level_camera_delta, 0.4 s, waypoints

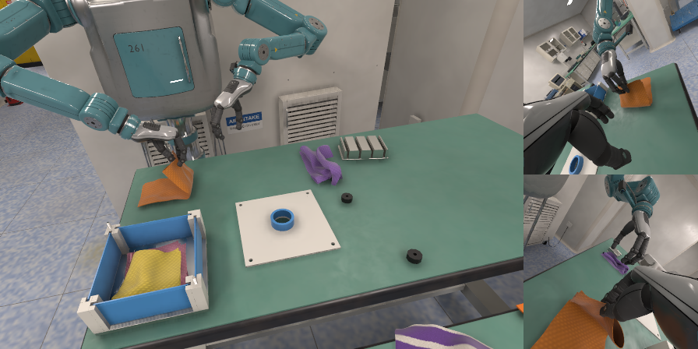R -267 413 683, 20 98 3, 97 -20 15, 0, tips 15 39 125, 22 50 126, 5 50 126. L -122 363 748, -6 100 -6, 63 9 77, 63, tips 15 -8 124, 21 -85 125, 4 -86 125. Base. Camera 503, -5 57 82, 100 8 0

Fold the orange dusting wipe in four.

R472511495502500487500t503523491i497486494m500493496 L500500500500500500501t500500501i500500501m500499500
